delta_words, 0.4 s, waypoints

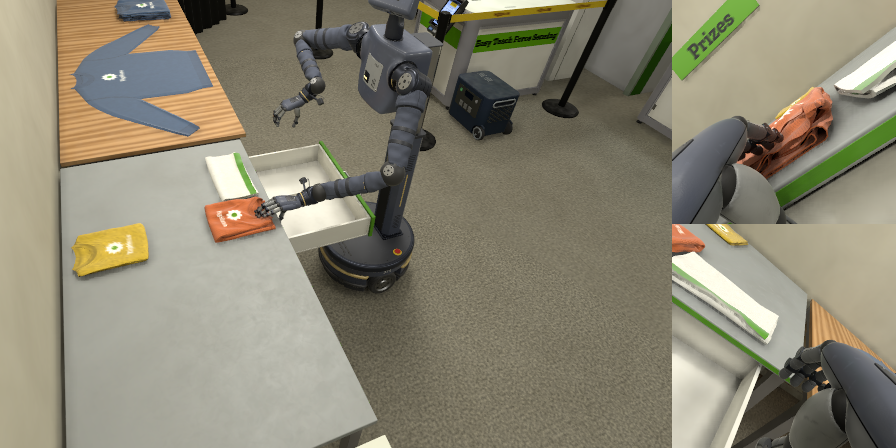R -137 1109 1777, -23 97 -10, -89 -25 -39, 65, tips 15 7 125, 21 87 125, 4 87 125, -13 87 122, -28 89 109. L -166 1240 1303, -59 76 -25, 70 64 30, 96, tips 15 12 123, 21 -106 124, 4 -107 126, -13 -107 122, -28 -102 103. Base. Camera 2026, 6 69 72, 100 -8 0

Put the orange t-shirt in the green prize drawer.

R right 0 open 1t500500500i500500500m500499500r500500500l500499500 L down 7 tipaway 0 close 1t500500500i500501500m500500500r500501500l500498500 B500500500
